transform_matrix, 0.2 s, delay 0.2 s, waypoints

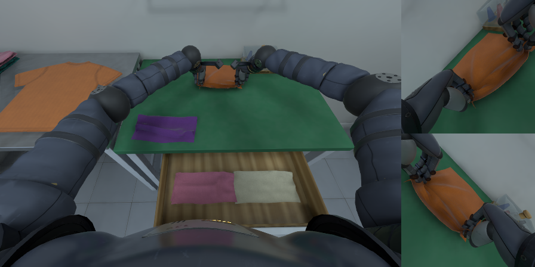R 727 -186 776, 2 1 -100, 97 23 2, 0, tips 14 37 122, 21 49 125, 3 54 124, -13 47 122, -27 49 110. L 731 -3 776, 2 -1 -100, -98 20 -3, 0, tips 20 -44 121, 21 -56 127, 5 -43 123, -12 -47 122, -28 -83 110. Base. Head 0 57. Camera 118 0 1264, 54 0 -84, 0 -100 0
right matrix: -0.233 0.972 0.018 0.727 0.973 0.233 0.010 -0.186 0.005 0.020 -1.000 0.776; gripper: 0.000; thumb: 0.014 0.037 0.122; index: 0.021 0.049 0.125; middle: 0.003 0.054 0.124; ring: -0.013 0.047 0.122; little: -0.027 0.049 0.110
left matrix: -0.202 -0.979 0.025 0.731 -0.979 0.202 -0.010 -0.003 0.005 -0.026 -1.000 0.776; gripper: 0.000; thumb: 0.020 -0.044 0.121; index: 0.021 -0.056 0.127; middle: 0.005 -0.043 0.123; ring: -0.012 -0.047 0.122; little: -0.028 -0.083 0.110
base: 0.000 0.000 0.000
head: -0.002 1.002

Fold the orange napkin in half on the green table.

right matrix: -0.232 0.973 0.005 0.728 0.973 0.232 0.002 -0.186 0.001 0.005 -1.000 0.773; thumb: 0.020 0.071 0.104; index: 0.018 0.025 0.113; middle: 0.005 0.046 0.120; ring: -0.013 0.048 0.122; little: -0.027 0.049 0.109
left matrix: -0.205 -0.979 0.008 0.727 -0.979 0.205 -0.004 -0.004 0.002 -0.009 -1.000 0.770; thumb: 0.020 -0.072 0.105; index: 0.019 -0.028 0.113; middle: 0.005 -0.036 0.118
base: 0.001 0.000 0.000
